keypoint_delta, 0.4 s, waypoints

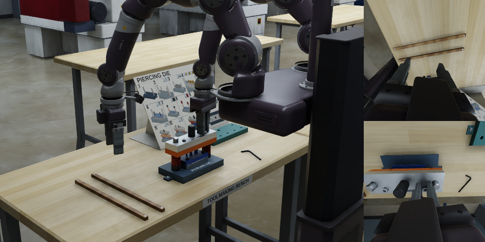R 72 598 1620, 0 100 0, 57 0 82, 16. L -202 551 1361, -1 100 1, -41 -1 91, 70. Base. Camera 736, 0 33 94, 100 0 0

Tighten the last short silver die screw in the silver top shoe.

R506467503498500495503500503 L500500500 B500500500
